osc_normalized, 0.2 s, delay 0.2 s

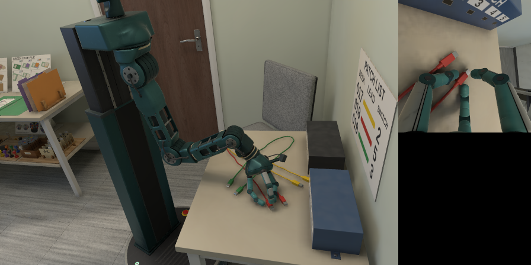R 530 40 22, 54 -45 -71, -29 -89 35, 28, tips 0 -22 152, 20 11 152, -20 11 152. Base. Camera 868 -619 744, -58 64 -50, 79 60 -14

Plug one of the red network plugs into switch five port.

[0.000, 0.000, 0.000, 0.000, 0.000, 0.000, 0.84, 0.000, 0.022, -0.002, -0.045, -0.027, 0.000, 0.022, -0.012, 0.001, 0.000, 0.000, 0.000]
